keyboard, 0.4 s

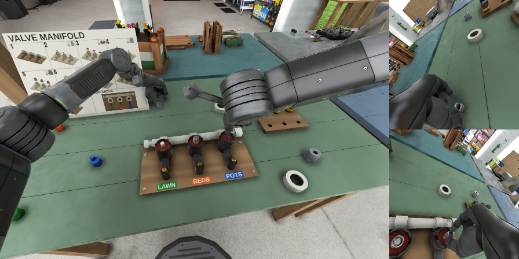R 108 344 298, 0 100 0, 39 0 92, 4, tips 16 33 124, 16 60 125, 6 45 63, -10 43 56, -22 41 51. L -147 411 517, 0 100 0, -79 0 -62, 17, tips 15 -24 124, 15 -70 125, 6 -43 74, -10 -41 66, -22 -39 59. Base. Head -6 41. Camera 440, 1 75 66, 100 -1 0

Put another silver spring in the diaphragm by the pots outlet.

R> f8 x4 L> d1 f5 w1
